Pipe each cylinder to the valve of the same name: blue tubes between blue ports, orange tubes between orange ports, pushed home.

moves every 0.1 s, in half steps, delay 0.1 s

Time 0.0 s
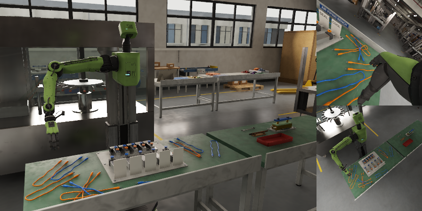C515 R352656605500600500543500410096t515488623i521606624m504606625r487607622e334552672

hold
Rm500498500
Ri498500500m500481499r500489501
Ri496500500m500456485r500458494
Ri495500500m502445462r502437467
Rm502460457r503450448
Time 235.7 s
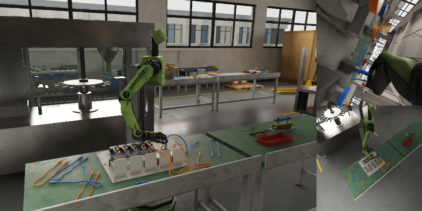C515 R522677663587525457544500590000t516539606i519555609m507545563r490543556e446603695

R497500503
hold
hold
hold
hold
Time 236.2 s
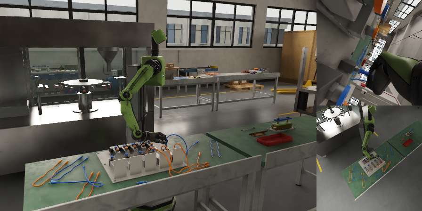C515 R522676664587524458543501590000t516539607i519555609m507545563r490543556e446603695

hold
hold
R500500500
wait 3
Rt506527479i507473477m500500501
Rt504517489i504483487m500499504r500499503
Rt502500498i501501497m500498508r500498508
Rt501491500i499510499m500499507r500499507
Rt501489500i499511499r500499506
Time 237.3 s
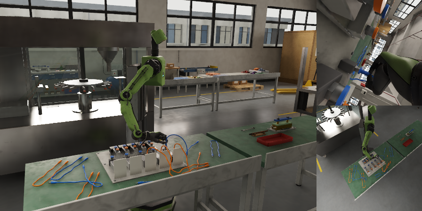C515 R522676664587524457544501590000t517537606i519556607m507543568r490541561e446603695

R499500502t500489501i498510500m499501505r500499504
Rt500496500i499503500
Rt500501500i500500501
R495496502500498500500t500502500
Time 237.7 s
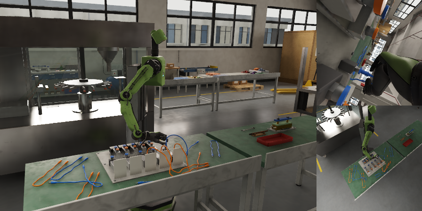C515 R522677664587524458543501590013t518527606i517567607m506544574r490540566e446603695

R482490507501492498500
R470478513502486496500i500499500
R467462516502478495500
R467448514503472493500
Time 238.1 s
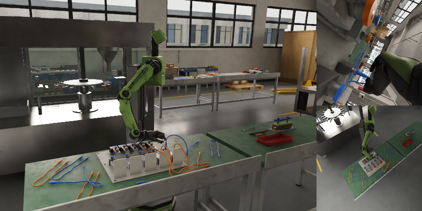C515 R518673666591522465536500593011t518529607i518566608m506544574r490540566e445601694

R475440513503468493500
R481438509501468492500
R487442505502472490500
R491452505504476491500
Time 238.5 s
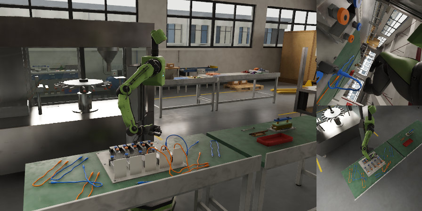C515 R512659669598517490511496599011t517529606i518566608m506544574r490540566e445589685

R496464505502482495500
R499476502502490496500
hold
hold
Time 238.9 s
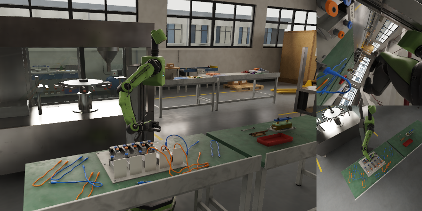C515 R512653670599514499502494600011t517529606i518566608m506544574r490540566e447586683

R499498502498500499500
hold
R500500500500500500500
R499498497503500503500t500501499i500498499
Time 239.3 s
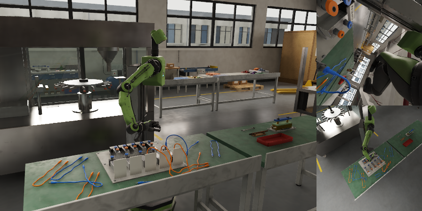C515 R512653670599514499502495600011t517529606i518566608m506544574r490540566e447586683

R498496495508498508500t500505498i500495498m500500498r500500498
R494492489514496513500t500501499i500498499m501500500r500500499
R493488482520496520500t500499501i500500501m500500501r500500501
R492484479522494525500m500500501r500500501
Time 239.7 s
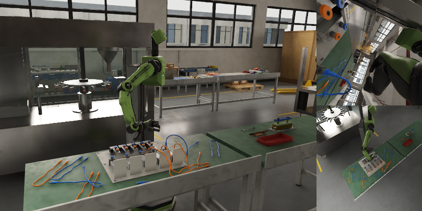C515 R510652668597523503501485599007t518531605i518563607m506543574r490540565e449584681

R492482479524494526500t500499501
R491482481524496526500
R492484479521498527500
R489484480520498529500
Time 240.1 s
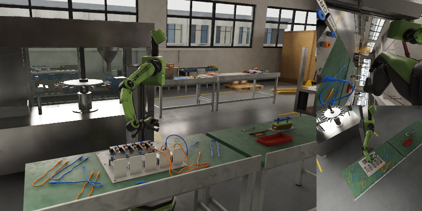C515 R508649663590541512502468595009t517530606i518564608m506543574r490540566e452580677

R489482480520498529500
R491480481520500529500
R493482482520500529500
R493482482520502529500
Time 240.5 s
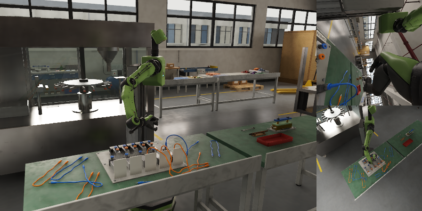C515 R506646659581556519509456590009t517530606i518564608m506543574r490540566e455577674

R491482481517502530500
R491482481517502530500
R491482481517504530500
R491482481517506531500
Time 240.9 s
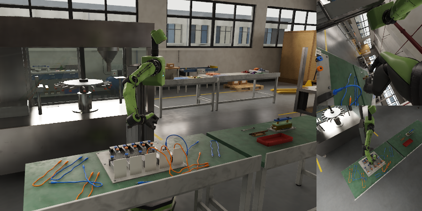C515 R503642655565571527524447581009t517530606i518564608m506543574r490540566e459572671

R491482481517506531500
R492482483515506531500
R492482483515508531500
R493482482515510531500
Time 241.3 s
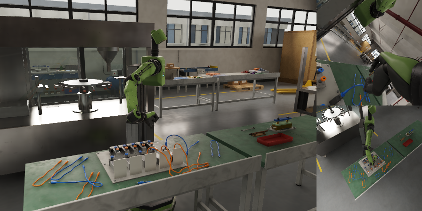C515 R500639651548581534541445573009t517530606i518564608m506543574r490540566e463569669

R491482481515510531500
R490482483513510530500
R490482483513510530500
R492482483513512530500
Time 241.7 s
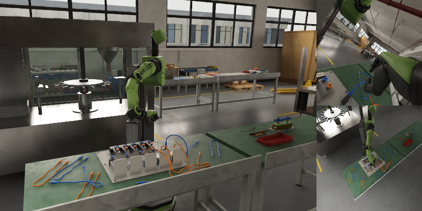C515 R497635647531586540559450563009t517530606i518564608m506543574r490540566e466567668

R492484483513514530500
R492484483511514529500
R493484486510512526500
R494486489508510521500
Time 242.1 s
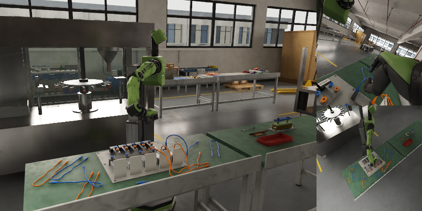C515 R495631643516588545575459552009t517530606i518564608m506543574r490540566e468565667

R495490491506508516500
R498494495502506510500
R499498497500502504500
hold
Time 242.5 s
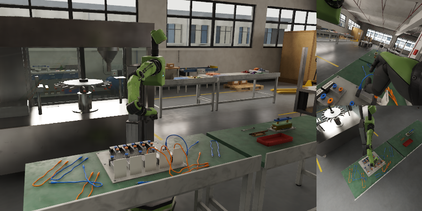C515 R494630642511587547580464548009t517530606i518564608m506543574r490540566e469564666

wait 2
R501504503e500506500
R501518503e500518500
R500532500e500532500
R499544497e500542500
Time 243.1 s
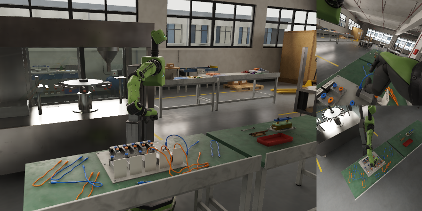C515 R494632642511587547580464548009t517530606i518564608m506543574r490540566e469565666

R501554498e497546501
R500552500e497546501
R500546500e500544500
R501544498e500544500
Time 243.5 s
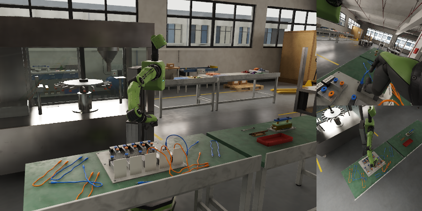C515 R494644642511588547580464548009t517530606i518564608m506543574r490540566e468578666

R501542498e500542500
R501544498e500544500
R501544498e500544500
R501538498e500542500
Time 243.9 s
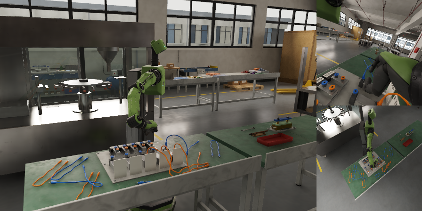C515 R494654642511588547580464548009t517530606i518564608m506543574r490540566e469588666

R498528499e503538499
R500514500e500520500
hold
hold
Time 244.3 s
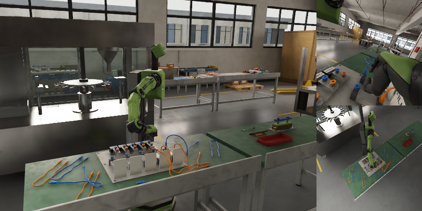C515 R494659642511587547580464548009t517530606i518564608m506543574r490540566e469593666

hold
R499500502
hold
B496500504
